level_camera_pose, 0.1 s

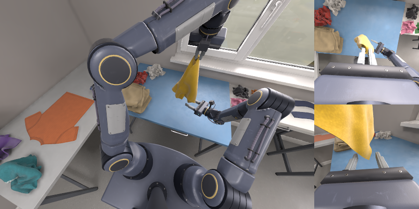R 238 639 449, -72 17 67, 68 0 74, 54. L 182 263 432, 11 94 33, 95 0 -32, 9. Base. Camera 1555, 0 83 56, 100 0 0
R560660362428517567568500574054 L546566358511594533595500468009 B500500500

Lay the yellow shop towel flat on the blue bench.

L546566358511594533595500468004
